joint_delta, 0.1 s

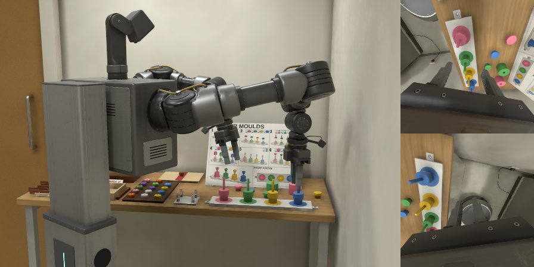R joints 112 49 -124 104 -70 9 -1, 504 -389 142, 1 0 -100, -59 -81 0, 24. L joints 101 -5 -101 79 -66 11 95, 527 -97 174, 4 -25 -97, 99 13 1, 68. Torso joints 732. Base. Camera -869 -1110 574, 75 63 -17, 64 -77 -1

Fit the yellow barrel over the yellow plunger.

R499500500500501499500500 L511594504618499486533500
